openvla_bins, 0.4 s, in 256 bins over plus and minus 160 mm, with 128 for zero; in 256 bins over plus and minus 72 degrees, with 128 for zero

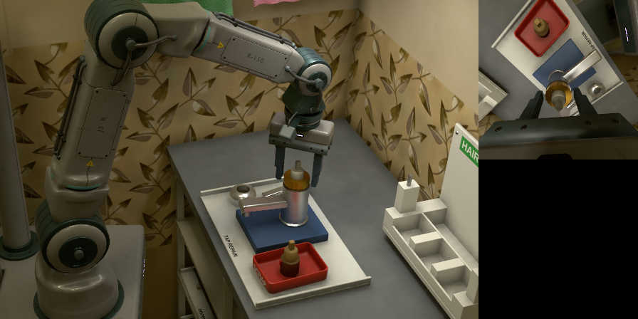R 111 31 1520, -4 82 57, -95 -20 23, 58. Camera 1853, 3 -83 -56

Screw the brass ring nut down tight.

128 128 128 132 53 77 135
